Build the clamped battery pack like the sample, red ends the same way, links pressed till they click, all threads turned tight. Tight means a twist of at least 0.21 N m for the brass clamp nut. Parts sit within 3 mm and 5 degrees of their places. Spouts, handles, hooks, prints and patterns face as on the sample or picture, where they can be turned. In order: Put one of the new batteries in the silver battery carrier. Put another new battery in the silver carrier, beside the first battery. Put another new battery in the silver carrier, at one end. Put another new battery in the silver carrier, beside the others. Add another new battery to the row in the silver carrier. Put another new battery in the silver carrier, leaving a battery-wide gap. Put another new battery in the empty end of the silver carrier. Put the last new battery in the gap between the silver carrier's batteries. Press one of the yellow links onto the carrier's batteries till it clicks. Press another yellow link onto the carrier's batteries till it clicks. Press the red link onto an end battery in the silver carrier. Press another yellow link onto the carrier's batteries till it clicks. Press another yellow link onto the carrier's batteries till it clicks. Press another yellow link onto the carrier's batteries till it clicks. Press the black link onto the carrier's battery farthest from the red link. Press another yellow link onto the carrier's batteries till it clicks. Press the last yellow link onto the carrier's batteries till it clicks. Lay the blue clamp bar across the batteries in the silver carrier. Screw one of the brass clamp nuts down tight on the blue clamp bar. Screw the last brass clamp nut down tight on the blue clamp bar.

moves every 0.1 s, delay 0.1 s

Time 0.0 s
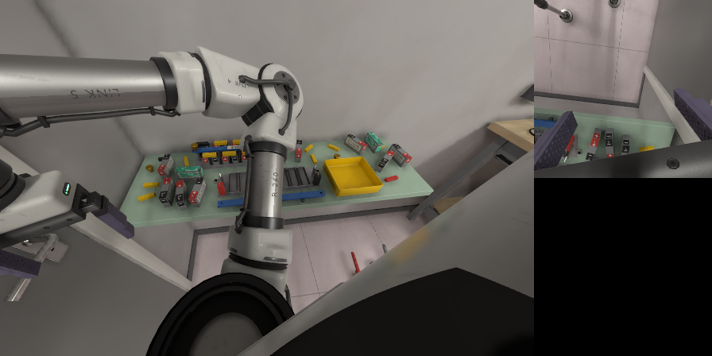C549 R428567274499600500411499454110e498534325 E472548

hold
B501498500
B502493500
B505486500
B508479500
B510473500
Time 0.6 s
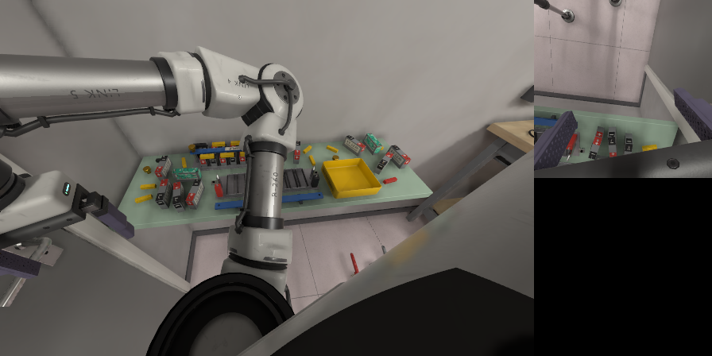C549 R428567274499600500411500454110e497534324 E472548

B511468500
B513464500
B514461500
B514460501
B514460501
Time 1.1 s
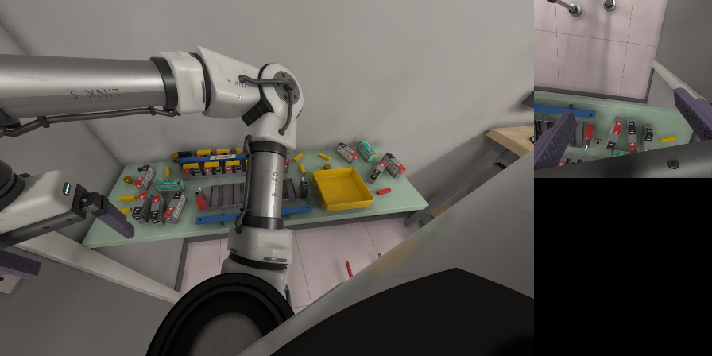C549 R428567274499600500411500454110e496534323 E472548

B514461500
B514462500
B513466500
B511470500
B508476500
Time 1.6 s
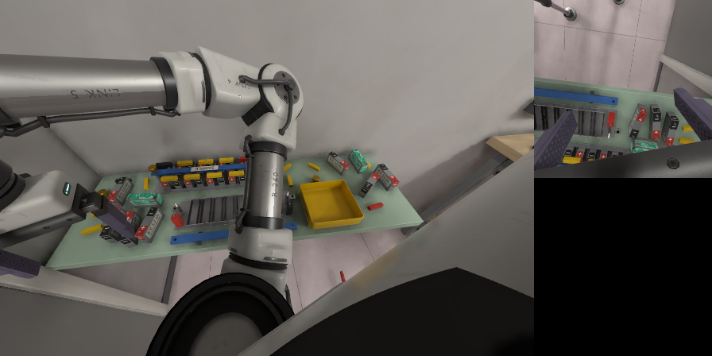C549 R428567274499600500411499454110e496534323 E472548

B506482500
B504489500
hold
hold
hold
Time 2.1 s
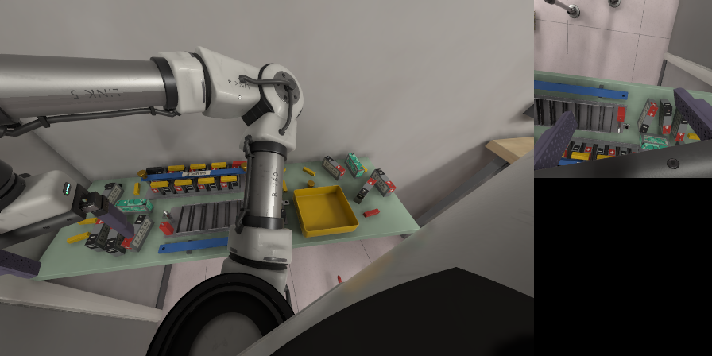C549 R428567274499600500411499454110e498534325 E472548

hold
hold
R495506504
R488514508500501500500
R478525516500503500500
